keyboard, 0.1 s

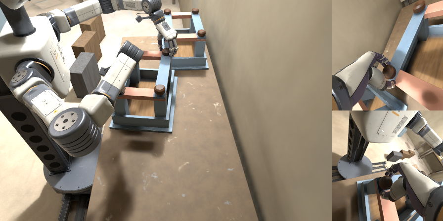R -209 605 702, 0 100 0, -72 0 69, 52, tips 14 13 124, 24 80 125, 6 81 125, -10 41 61, -22 40 55. L -4 606 975, 0 100 1, -74 -1 67, 52, tips 16 -13 124, 24 -80 125, 6 -81 125, -10 -40 62, -22 -40 55. Camera 821, -1 73 68, 100 1 0

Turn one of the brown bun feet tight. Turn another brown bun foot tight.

R> w1 q1 ring 0 0 2 little 0 -1 1 L> q1
